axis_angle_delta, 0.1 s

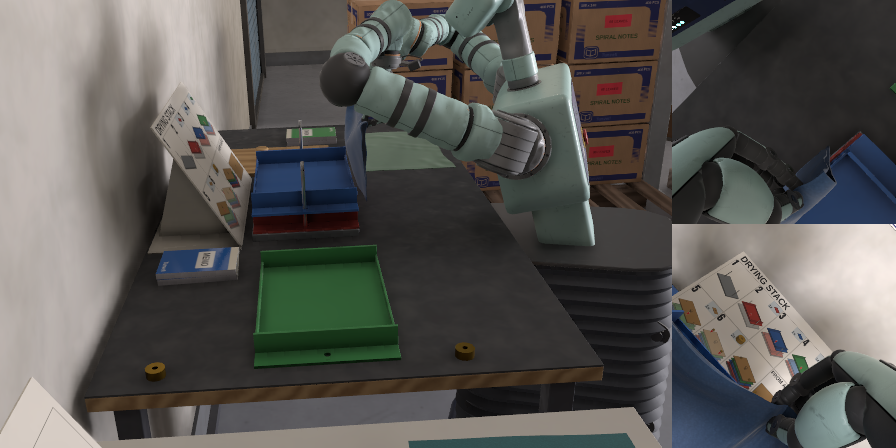R 485 -100 1047, 31 15 -94, 85 39 35, 0, tips 12 39 102, 19 46 105, 4 48 104. L 413 59 1046, 64 29 -71, 65 29 71, 0, tips 14 -39 102, 19 -49 105, 4 -46 104. Base. Camera 44 1509 1444, 27 -88 -39, -96 -28 -3

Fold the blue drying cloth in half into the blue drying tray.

right position: 0.3 0.1 0.5; rotation: 0.00 -0.98 -0.22 0.1; thumb: 0.5 2.4 -1.4; index: -0.3 -2.1 -1.1; middle: 0.0 -0.7 -0.3
left position: 0.3 0.1 0.6; rotation: 0.26 -0.96 -0.10 0.1; thumb: 0.3 -2.3 -1.4; index: -0.3 2.2 -1.1; middle: 0.0 0.7 -0.4
base: 0.0 0.0 0.0
